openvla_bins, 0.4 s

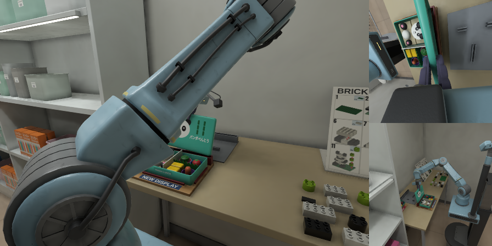R 16 -26 726, -36 91 23, 44 -5 89, 11. Base. Camera 367, -3 -95 -30

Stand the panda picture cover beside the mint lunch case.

128 132 130 130 128 129 22 128 128 128
